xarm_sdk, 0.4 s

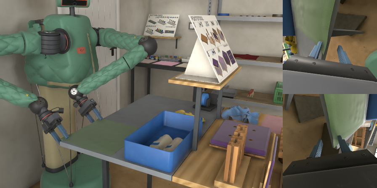R 421 -531 792, 71 0 -70, 70 0 71, 51. L 422 -258 792, 71 0 -70, -70 0 -71, 51. Base. Camera 1311 -1423 1385, -44 85 -28, 88 47 2
right.set_servo_cartesian([421.0, -531.2, 791.8, 134.6, -0.1, 89.7])
right.set_gripper_position(392)
left.set_servo_cartesian([422.4, -258.1, 791.6, -134.5, 0.1, -90.3])
left.set_gripper_position(396)
base.move(0.0, 0.0, 0.0)

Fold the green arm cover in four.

right.set_servo_cartesian([425.7, -530.7, 801.6, 134.9, 0.1, 89.7])
right.set_gripper_position(80)
left.set_servo_cartesian([427.3, -256.8, 801.6, -135.2, -0.2, -90.3])
left.set_gripper_position(77)
